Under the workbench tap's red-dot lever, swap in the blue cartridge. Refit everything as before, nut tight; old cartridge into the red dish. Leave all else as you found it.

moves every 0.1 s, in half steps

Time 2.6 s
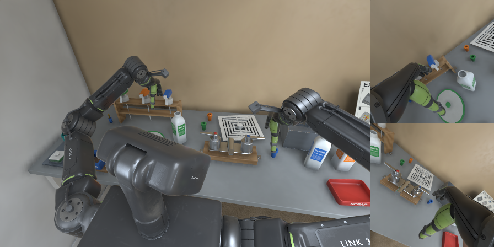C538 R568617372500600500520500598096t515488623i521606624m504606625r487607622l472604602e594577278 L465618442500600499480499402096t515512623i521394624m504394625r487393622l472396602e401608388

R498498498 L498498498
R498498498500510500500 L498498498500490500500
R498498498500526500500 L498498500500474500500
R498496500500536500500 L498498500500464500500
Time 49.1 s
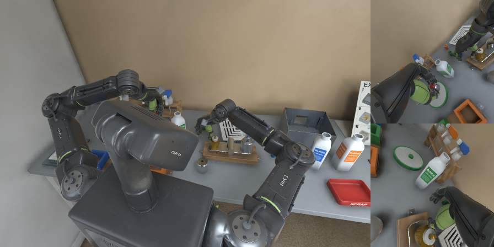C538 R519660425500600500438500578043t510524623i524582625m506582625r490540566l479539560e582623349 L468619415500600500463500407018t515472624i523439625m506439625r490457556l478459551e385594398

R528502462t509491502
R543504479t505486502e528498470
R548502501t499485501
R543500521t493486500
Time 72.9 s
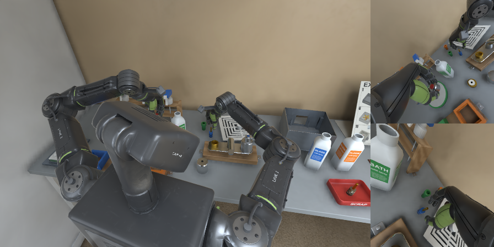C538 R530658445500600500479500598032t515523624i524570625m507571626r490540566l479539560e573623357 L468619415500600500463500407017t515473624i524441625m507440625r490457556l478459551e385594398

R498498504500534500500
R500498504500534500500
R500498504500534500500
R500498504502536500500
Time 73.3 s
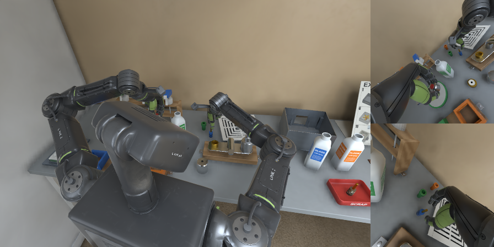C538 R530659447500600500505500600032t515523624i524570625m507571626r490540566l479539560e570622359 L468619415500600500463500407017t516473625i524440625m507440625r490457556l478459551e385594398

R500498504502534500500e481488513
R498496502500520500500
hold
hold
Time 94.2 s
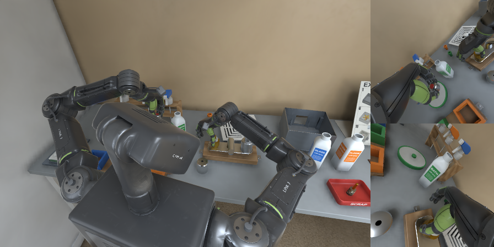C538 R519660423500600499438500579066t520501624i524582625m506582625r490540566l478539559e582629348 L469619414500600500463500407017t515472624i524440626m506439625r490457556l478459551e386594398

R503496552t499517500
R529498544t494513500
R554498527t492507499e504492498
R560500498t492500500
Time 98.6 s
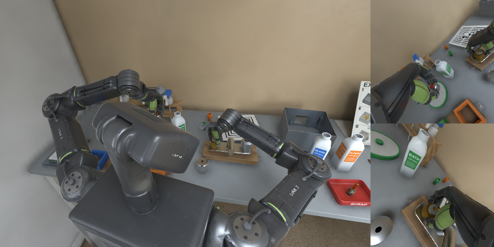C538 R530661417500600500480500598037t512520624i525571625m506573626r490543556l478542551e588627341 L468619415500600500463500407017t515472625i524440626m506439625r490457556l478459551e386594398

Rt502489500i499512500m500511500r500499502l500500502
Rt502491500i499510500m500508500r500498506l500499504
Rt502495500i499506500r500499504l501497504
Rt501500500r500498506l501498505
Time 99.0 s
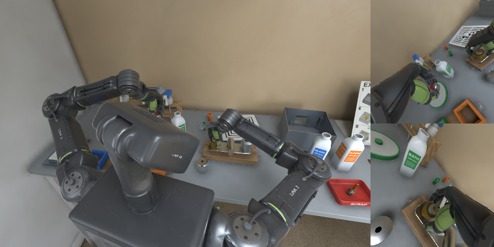C538 R530661417500600500481500598057t514510624i524582625m506583626r490542560l478540555e588627341 L469619415500600500463500407017t515472625i524440626m506439625r490457556l478459551e386594398

Rr500499505l500500503
Rm500499500r500498503l500500503
Rr500500502
R502496498
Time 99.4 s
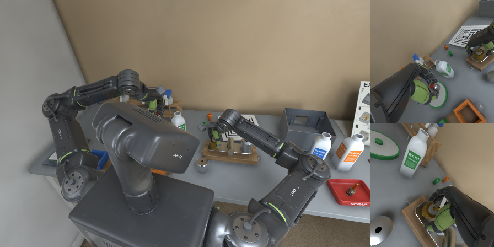C538 R530661417500600500481500598056t515511624i524582625m506582626r490540565l478539559e588627341 L469619415500600500463500407017t515472625i524440626m506439625r490457556l478459551e386594398

R502486498l501500501
R500474498
R500456498
R500444498t500497501i500503500m500504500
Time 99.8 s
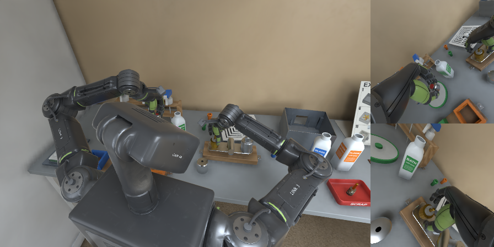C538 R530656417500600500481500598056t515511624i524582625m506582626r490540566l479539559e588625342 L469619415500600500463500407017t515472625i524440626m506439625r490457556l478459551e386594398

R498442496500498500500
R495450492500494500500t500498500
R487470479500488500500
R480490465500484500500
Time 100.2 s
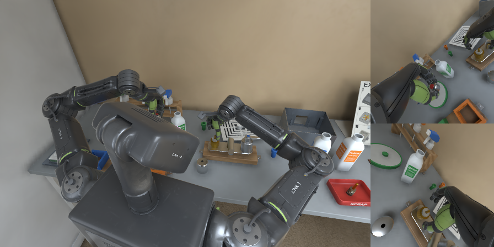C538 R528646414500600500475500597062t515508624i524585625m506586626r490540566l479539559e588621342 L468619415500600500463500407017t515472625i524440626m506439625r490457556l478459551e386594398

R471512450500478500500
R462526439500472500500e513516483
R458536435500468500500e513518481
R460542435500468500500
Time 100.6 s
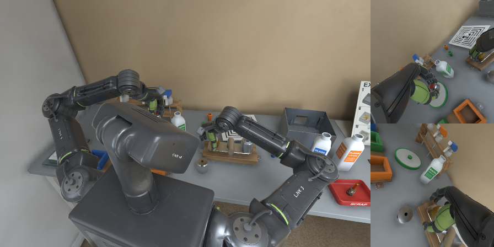C538 R521651403501600500458500591062t515508624i524585625m506586626r490540566l479539559e590624339 L469619415500600500463500407017t515472625i524440626m506439625r490457556l478459551e386594398

R466542442500472502500
R469540452500474502500
R478532467500480500500
R487524479498488500500
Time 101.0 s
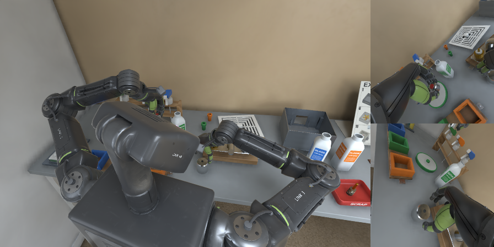C538 R514660393500600500441500581062t515508624i524585625m506586626r490540566l479539559e592629336 L469619415500600500463500407017t515472625i524440626m506439625r490457556l478459551e386594398

R495512490498494500500
hold
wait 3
R500498500
hold
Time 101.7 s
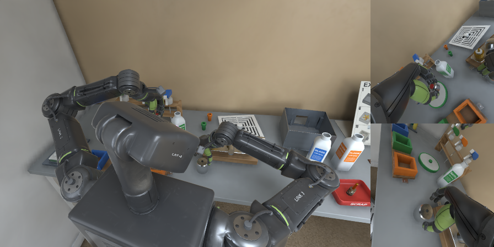C538 R513661392500600500439500580062t515508624i524585625m506586626r490540566l479539559e592630336 L469619415500600500463500407017t515472625i524440626m506439625r490457556l478459551e386594398

hold
hold
R500506498502498500500
R500516496
R502526496500498502500
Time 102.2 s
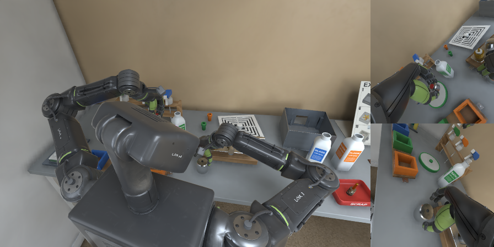C538 R513663393500600500439500579062t515508624i524585625m506586626r490540566l479539559e592631335 L469619415500600500463500407017t515472625i524440626m506439625r490457556l478459551e386594398

R502530498
R500532498
R500528498t500505500i500495500m500495500
R500518498
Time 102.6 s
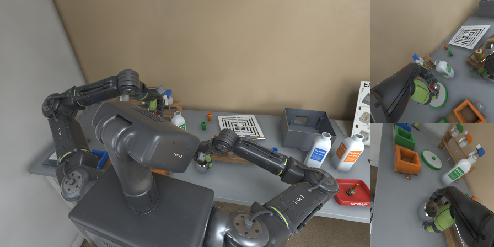C538 R514669392499600500438500579062t515508624i524585625m506586626r490540566l479539559e592635334 L469619415500600500463500407017t515472625i524440626m506439625r490457556l478459551e386594398

R500506498t500505500i500495500m500495500
R500502498t500504500i500495500m500495500
Rt500504500i500495500m500495500
Rt500504500i500495500m500494500
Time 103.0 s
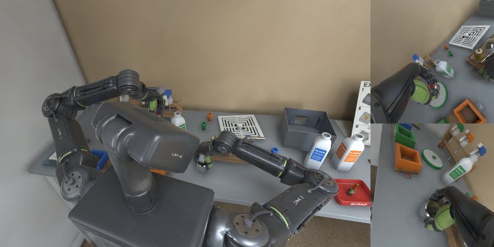C538 R514671393499600500438500579048t515515624i524578626m506578626r490540566l479539559e592636334 L469619415500600500463500407017t515472625i524440626m506439625r490457556l478459551e386594398

Rt500499500i500499500m500499500
Rt501506500i500498500m500498499
Rt501512498i499496499m500496498r500500497l500500498
Rt501516498i499493499m500494498
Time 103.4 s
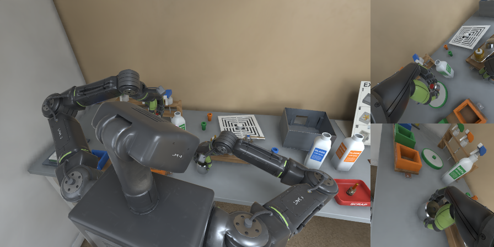C538 R514671393499600500438500579046t515516624i524577625m506577625r490540564l479539558e592636334 L469619415500600500463500407017t515472625i524440626m506439625r490457556l478459551e386594398

Rt501514498m500493498r500500497l501500497
Rt501514498i499491499m500492498r500500497
Rr500500497l501500498
R500496498r500500497l500500498
R500486498
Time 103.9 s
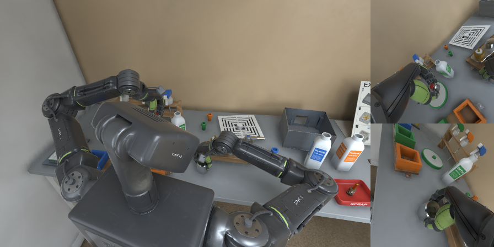C538 R514671393499600500438500579045t515516624i524576625m506576625r490540560l479539555e592636334 L469619415500600500463500407017t515472625i524440626m506439625r490457556l478459551e386594398

R500472498t500515498r500501497l500500498
R500452500
R504432504l500501498
R511418513m500493499r499501498
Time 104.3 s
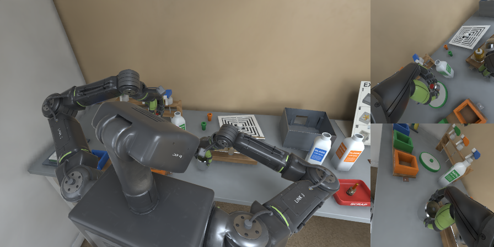C538 R514662393499600500438500579045t515516624i524576625m506576625r490541558l479540553e592631335 L469619415500600500463500407017t515472625i524440626m506439625r490457556l478459551e386594398

R518412525
R528416540
R535428552500500498500r500502499l500501499e493456516
R542442565
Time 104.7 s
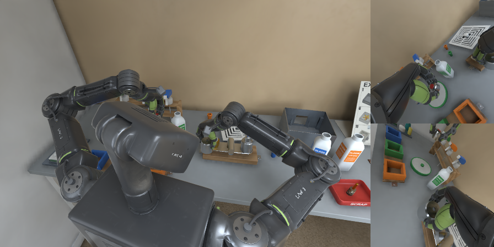C538 R520645401500600500438500579045t515516624i524576625m506576626r490542556l478541552e591622339 L469619415500600500463500407017t515472625i524440626m506439625r490457556l478459551e386594398

R546458569
R542476561
R535492550
R522512531
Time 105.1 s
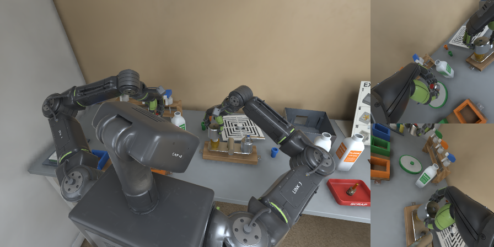C538 R528639414500600500438500578045t515516624i524576625m506576626r490543556l478541551e588619343 L469619415500600500463500407017t515472625i524440626m506439625r490457556l478459551e386594398

R511532515
R506550504
R502556498
R500546498
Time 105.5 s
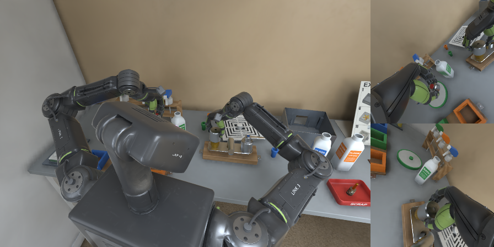C538 R530649417500600500438500579045t514516624i524576625m506576626r490543556l478541551e588624342 L469619415500600500463500407017t515472625i524440626m506439625r490457556l478459551e386594398

R498532498
R500516498
hold
hold
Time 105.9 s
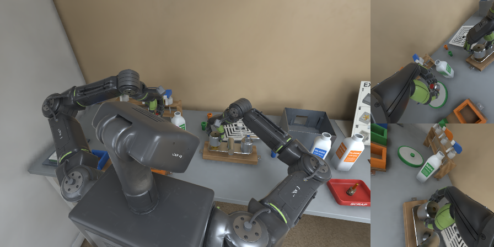C538 R530654417500600500438500579045t514516624i524576625m506576626r490543556l478541551e588627341 L469619415500600500463500407017t515472625i524440626m506439625r490457556l478459551e386594398

hold
R500498496
R500500496
R500504496
R500508498 Lt502482495
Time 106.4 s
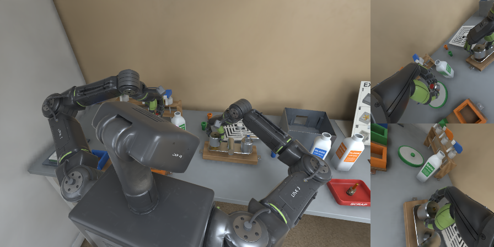C538 R530655417500600500438500579045t514516624i524576625m506576626r490543556l478541551e589627341 L469619415500600500463500407017t515472625i524440626m506439625r490457556l478459551e386594398

R500510498
R500510498
R500510498
R500508498
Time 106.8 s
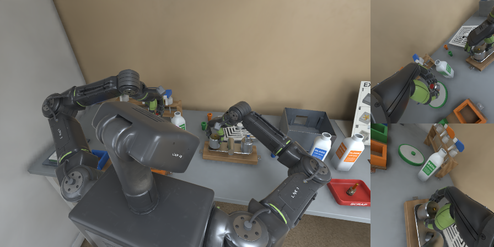C538 R530657417500600500438500579045t514516624i524576625m506576626r490543556l478541551e589629341 L469619415500600500463500407017t515472625i524440626m506439625r490457556l478459551e386594398

R500508498
R500508498
R500506498
hold
hold
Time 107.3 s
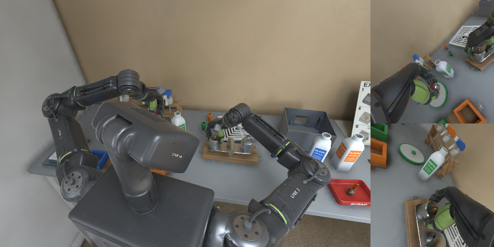C538 R530659417500600501438499579045t514516624i524576625m506576626r490543556l478541551e589630340 L469619415500600500463500407017t515472625i524440626m506439625r490457556l478459551e386594398

R500498498
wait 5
Rt501508499i500496499m500496499
Rt499500500i500499500m500499500
Rt500498500i500502500m500502500
Rt500496500i500504500m500505500
Rt500492500i500510500m500510500r500499502l500499501
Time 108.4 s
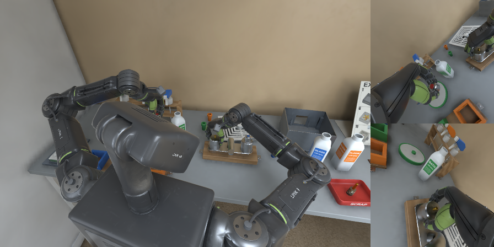C538 R530659417500600500438500579050t514513624i524578625m506579626r490543556l478541551e589630340 L469619415500600500463500407017t515472625i524440626m506439625r490457556l478459551e386594398

Rt501493500i500508500r500496504l501497503
Rt501497500m500504500r500499505l501498505
Ri500501500r500499503
Rr500500502l500500502
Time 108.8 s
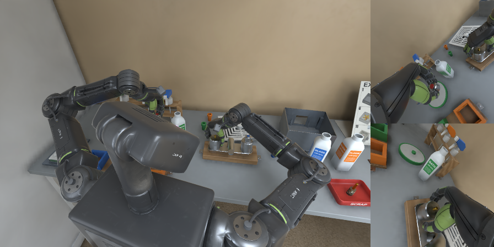C538 R530659417500600500438500579064t515507624i524586625m506586626r490541561l479539556e589630340 L469619415500600500463500407017t515472625i524440626m506439625r490457556l478459551e386594398

Rr500500502l500500502
R500490498r500500502
R500476498r500500502l501500502
R500456498r500500502 L506500498
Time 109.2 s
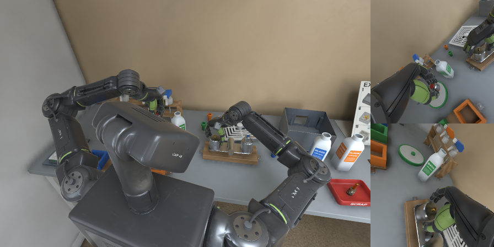C538 R530656417500600500438500579064t515507624i524586626m506586626r490541563l479539558e588629341 L469619415500600500463500407017t515472625i524440626m506439625r490457556l478459551e386594398

R500438498r500500502l500500502 L520504497
R508430493r500500502 L540510499
R521430481 L562516500
R544440467 L580524501
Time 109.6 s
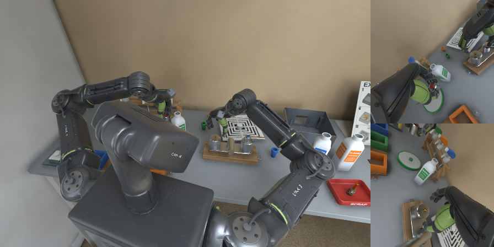C538 R533641415500600501438500579064t515507624i524586626m506586626r490541566l478539560e589623341 L479622415500600500463499407017t515472625i524440626m506439625r490457556l478459551e393593401

R563450450498500500500 L594528502
R576462439 L600530502e593492526
R582472435 L602530502e595494520
R582480433 L600530502e595498514
